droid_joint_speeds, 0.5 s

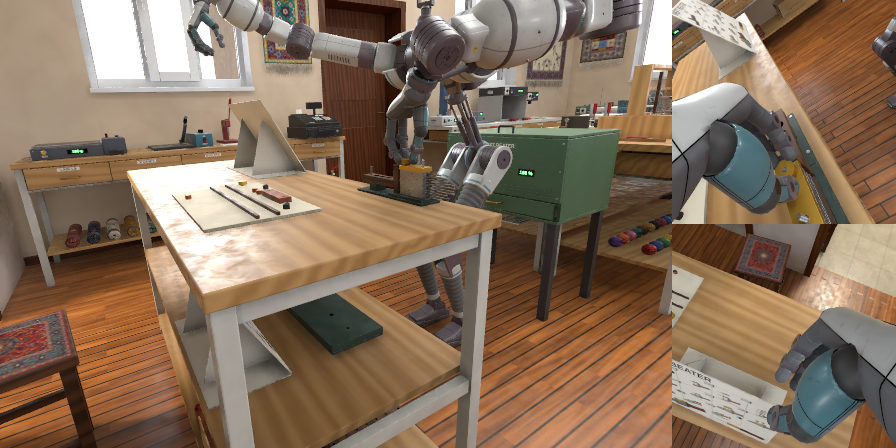R joints 132 35 -68 41 -93 110 -169, 853 -382 1300, -51 19 -84, 86 11 -50, 30, tips 21 33 153, 30 83 154, 6 83 154. L joints 121 84 -103 94 127 -74 -83, 577 520 927, -3 0 -100, -9 100 0, 17, tips 22 -39 153, 34 -76 154, 9 -78 154. Torso joints 430. Camera 1108 1272 1034, -39 -88 -29, -91 42 -4

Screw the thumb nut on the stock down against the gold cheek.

[0.01, 0.00, 0.00, 0.00, 0.00, 0.00, 0.00, 0.75, 0.000, 0.000, 0.000, 0.000, 0.000, 0.000, 0.000, 0.000, 0.000, 0.12, -0.29, -0.17, -0.18, -0.05, -0.61, -0.94, 0.98, 0.001, -0.002, 0.000, 0.000, 0.003, 0.000, 0.000, 0.000, 0.000, -0.003]
